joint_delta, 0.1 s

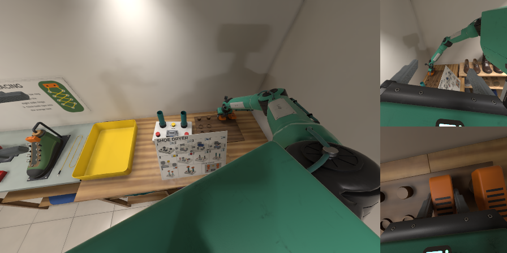R joints 63 48 -113 45 -81 28 22, 661 -611 59, 32 -12 -94, -34 -94 1, 42. L joints 32 43 2 122 130 -78 124, 430 203 662, -10 -99 -11, -92 13 -37, 110. Torso joints 857. Base. Head -27 52. Camera 123 -35 861, 55 -28 -79, -46 -89 0

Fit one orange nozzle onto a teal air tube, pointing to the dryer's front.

R500500500500500500500495 B500500500
